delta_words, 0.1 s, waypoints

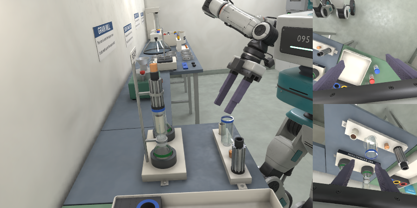R 194 338 720, -52 84 -12, 23 0 -97, 63. L 323 180 322, 0 100 0, 48 0 -88, 128. Base. Camera 1289, -4 39 92, 99 10 0

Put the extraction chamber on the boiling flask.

R right 24 down 8 near 11 tipaway 1 cw 1 tipright 2 L left 1 cw 1 B500500500
